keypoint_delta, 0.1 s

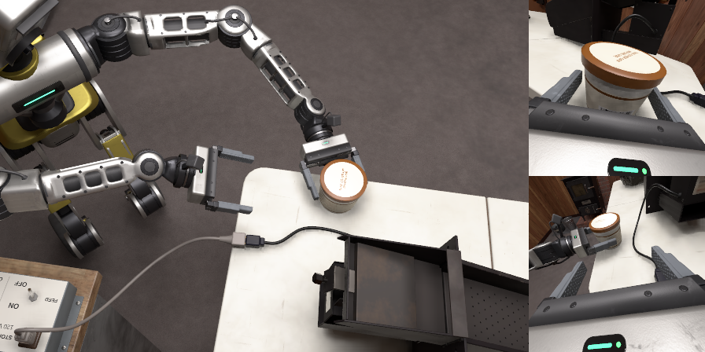R -12 916 465, 94 34 -1, -2 0 -100, 110. L 201 996 500, 30 11 -95, -95 0 -30, 110. Camera 1041, 2 88 47, 100 -3 0

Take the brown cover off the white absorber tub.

R500500500 L500501497501499501501499501
